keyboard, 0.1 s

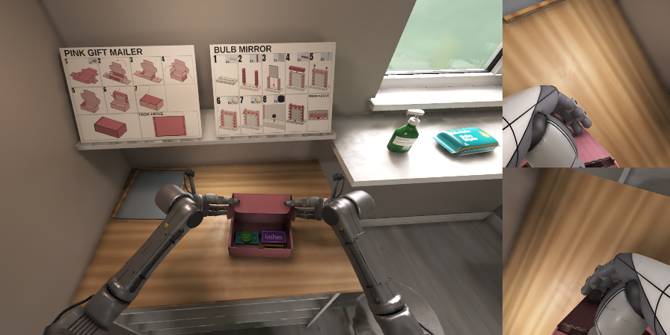R 144 643 458, -90 33 29, 42 84 35, 65, tips 12 9 134, 25 90 136, 6 91 136, -11 92 131. L -71 642 467, 92 32 23, 39 -84 -38, 66, tips 12 -8 134, 25 -90 136, 7 -90 135, -11 -93 131. Base. Head 2 45. Camera 1573, 0 71 71, 100 0 0

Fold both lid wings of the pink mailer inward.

R> x15 thumb 0 1 0 L> x18
